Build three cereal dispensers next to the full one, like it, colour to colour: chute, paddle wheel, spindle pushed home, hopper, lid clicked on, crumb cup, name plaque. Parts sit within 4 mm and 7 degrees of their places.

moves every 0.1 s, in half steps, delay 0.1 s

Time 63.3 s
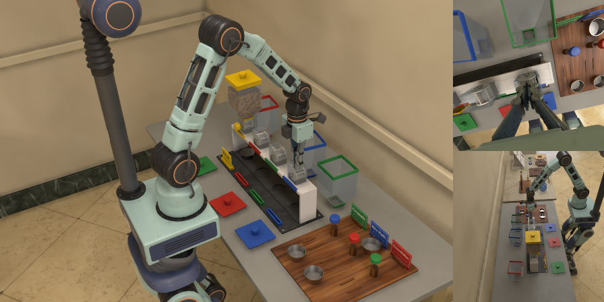C535 R546749587501600500545499411001e494618552

R500500500500500500503
R500488500
R498464499
R506450492500504504500
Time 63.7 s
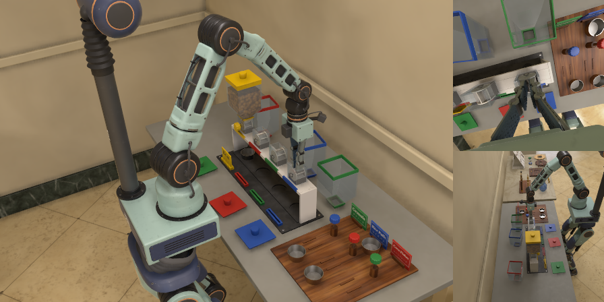C535 R546746587501600500545499411008e492616550

R517454480496512512500
R529468470493518517506
R536480462493524521500
R538498459494526524515
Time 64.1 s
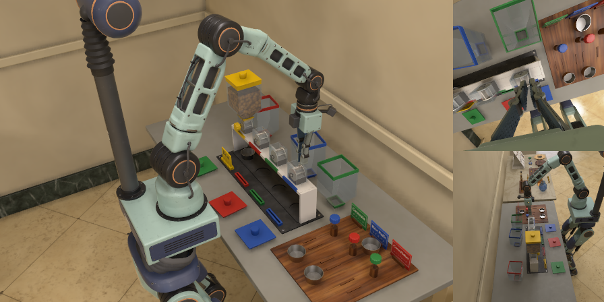C535 R551738581489599497533501406014e496618549

R540516458494526524500
R540528458494526524512
R538532459496526525500
R538534459499526524513
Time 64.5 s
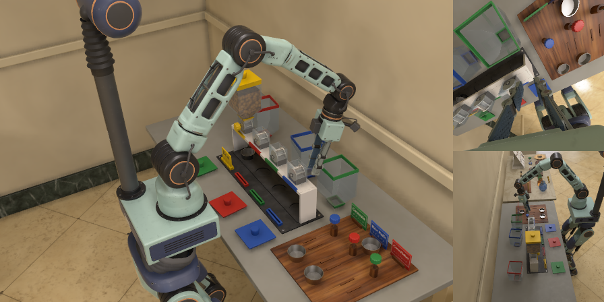C535 R560742572470595497514502401032e512628549

R540536458499524524500
R540538458499524524513
R539538460500524525500
R540546458502526526500
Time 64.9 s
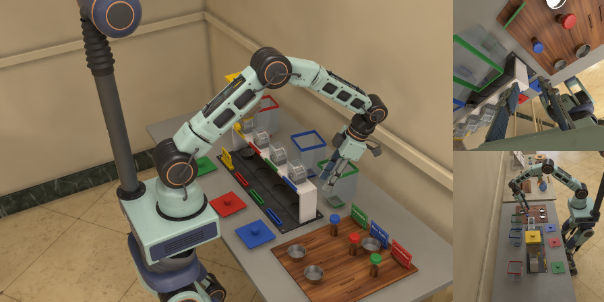C535 R569750563452587504495502400051e528645546

R540556458502526526500
R539564460503524524500
R541568461505522525500
R537562465505520521505
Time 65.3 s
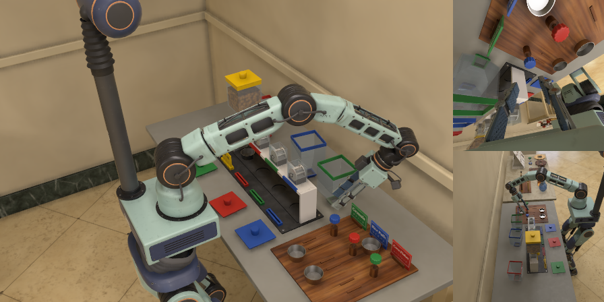C535 R578763554437576516476501403051e543673536

R527550474503516515500
R515530485503508508500
hold
R502502501
